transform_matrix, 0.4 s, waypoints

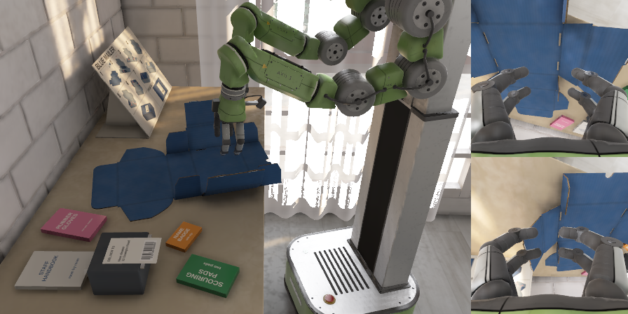R 438 -160 149, 22 11 -97, -3 99 10, 29, tips 18 -24 131, 18 21 130, -18 21 130, -18 -21 130. L 515 116 154, 10 -12 -99, 1 99 -12, 65, tips 19 41 142, 18 -40 141, -18 -40 141, -18 40 141. Base. Camera 699 1084 754, -17 -82 -55, -98 22 -2
right matrix: -0.976 -0.032 0.216 0.438 -0.010 0.994 0.107 -0.160 -0.218 0.102 -0.971 0.149; gripper: 0.029; thumb: 0.018 -0.024 0.131; index: 0.018 0.021 0.130; middle: -0.018 0.021 0.130; ring: -0.018 -0.021 0.130
left matrix: -0.995 0.009 0.102 0.515 -0.003 0.993 -0.118 0.116 -0.103 -0.118 -0.988 0.154; gripper: 0.065; thumb: 0.019 0.041 0.142; index: 0.018 -0.040 0.141; middle: -0.018 -0.040 0.141; ring: -0.018 0.040 0.141
base: 0.000 0.000 0.000

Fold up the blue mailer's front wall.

right matrix: -0.982 -0.012 0.187 0.376 -0.011 1.000 0.008 -0.139 -0.188 0.005 -0.982 0.119; gripper: 0.016; thumb: 0.018 -0.018 0.130; index: 0.018 0.013 0.130; middle: -0.018 0.013 0.130; ring: -0.018 -0.013 0.130
left matrix: -1.000 -0.001 0.022 0.516 -0.002 1.000 -0.026 0.043 -0.022 -0.026 -0.999 0.129; gripper: 0.064; thumb: 0.019 0.040 0.141; index: 0.018 -0.039 0.141; middle: -0.018 -0.039 0.141
